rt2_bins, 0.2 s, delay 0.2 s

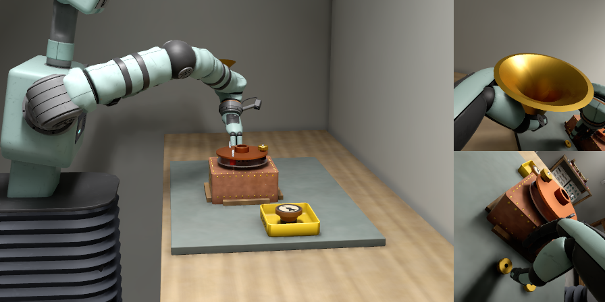R 517 13 919, 0 0 -100, -8 -100 0, 35, tips 13 15 104, 20 63 105, 5 63 105. L 498 304 1078, 0 -95 -31, -100 0 0, 28, tips 13 -19 105, 19 -58 105, 5 -60 105. Base. Camera 349 -1661 1363, 8 97 -25, 100 -9 -1

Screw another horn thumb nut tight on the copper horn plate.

0 128 128 123 128 128 201 144 128 128 128 128 128 128 128 128 128 128 128 128 128 128 128 214 128 128 128 128 128 128 128 128 128 128 128 128
